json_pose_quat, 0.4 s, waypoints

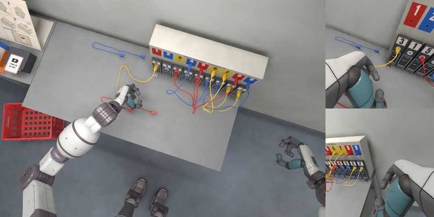R 651 -403 263, -9 59 -80, 100 5 -7, 13, tips 24 35 133, 26 82 135, 9 55 93. L 623 272 128, 25 -60 -76, -75 -62 24, 13, tips 24 -34 133, 26 -82 135, 9 -54 93. Base. Camera 463 57 1286, 14 7 -99, 43 -90 -1
{"right": {"position": [0.651, -0.403, 0.263], "rotation": [0.250, -0.662, -0.680, -0.192], "gripper": 0.013, "thumb": [0.024, 0.035, 0.133], "index": [0.026, 0.082, 0.135], "middle": [0.009, 0.055, 0.093]}, "left": {"position": [0.623, 0.272, 0.128], "rotation": [0.242, 0.866, -0.362, 0.244], "gripper": 0.013, "thumb": [0.024, -0.034, 0.133], "index": [0.026, -0.082, 0.135], "middle": [0.009, -0.054, 0.093]}, "base": [0.000, 0.000, 0.000]}

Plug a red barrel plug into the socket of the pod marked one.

{"right": {"index": [0.025, 0.083, 0.135], "middle": [0.008, 0.054, 0.093]}, "left": {"position": [0.599, 0.247, 0.075], "rotation": [0.217, 0.765, -0.559, 0.236], "gripper": 0.014, "thumb": [0.023, -0.034, 0.133], "middle": [0.009, -0.054, 0.092]}}
